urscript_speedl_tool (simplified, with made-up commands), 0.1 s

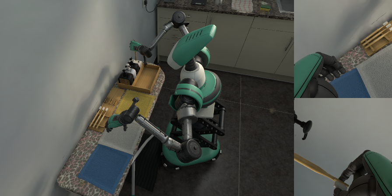R -132 870 1308, 5 22 98, -100 -1 5, 4, tips 16 33 124, 16 58 126, 7 45 63, -11 43 56, -22 42 51. L -198 887 544, -1 100 0, 95 1 -30, 59, tips 15 -10 124, 21 -84 125, 4 -84 125, -12 -84 122, -28 -86 109. Base. Camera 1903, -4 76 65, 100 5 0

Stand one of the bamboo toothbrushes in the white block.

right: speedl(in_tool([0.002, 0.098, 0.099, 0.00, 0.00, 0.00]), a=5)
right: rq_move(255)
right: set_thumb([0.000, 0.000, 0.000])
right: set_index([0.000, 0.000, 0.000])
right: set_middle([0.000, 0.000, 0.000])
right: set_ring([0.000, 0.000, 0.000])
right: set_little([0.000, 0.000, 0.000])
left: speedl(in_tool([0.000, 0.000, 0.000, 0.00, 0.00, 0.00]), a=5)
left: rq_move(97)
left: set_thumb([0.000, 0.000, 0.000])
left: set_index([0.000, 0.000, 0.000])
left: set_middle([0.000, 0.000, 0.000])
left: set_ring([0.000, 0.000, 0.000])
left: set_little([0.000, 0.000, 0.000])
set_base([0.000, 0.000, 0.00])
